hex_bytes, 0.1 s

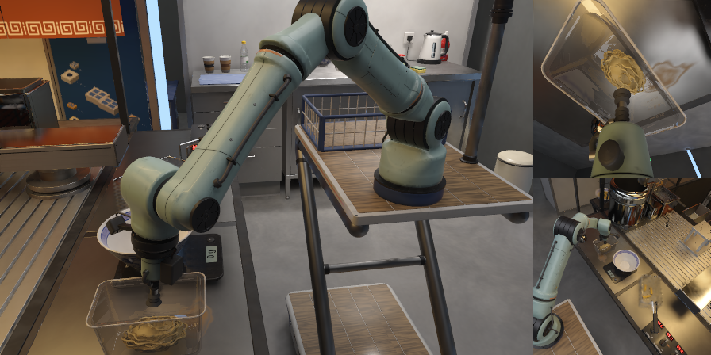R -184 459 516, -12 99 -9, 33 12 93, 40. Camera 547, 0 42 91, 100 1 0

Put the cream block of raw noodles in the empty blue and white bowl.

80C7FA87F7877C9825FFF
